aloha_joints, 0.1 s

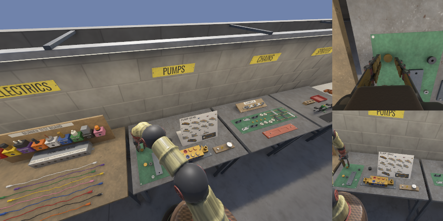R joints -41 54 27 59 0 40 21, 567 475 50, 0 0 -100, 35 -94 0, 44. Torso joints 415. Base. Camera 62 205 1057, 72 4 -69, 7 -100 0
[-0.724, 0.939, 0.469, 1.028, -0.003, 0.695, 0.366, 0.33, 0.415, 0.000, 0.000, 0.000]

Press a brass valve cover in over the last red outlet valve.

[-0.723, 0.970, 0.468, 1.009, -0.002, 0.684, 0.364, 0.33, 0.415, 0.000, 0.000, 0.000]
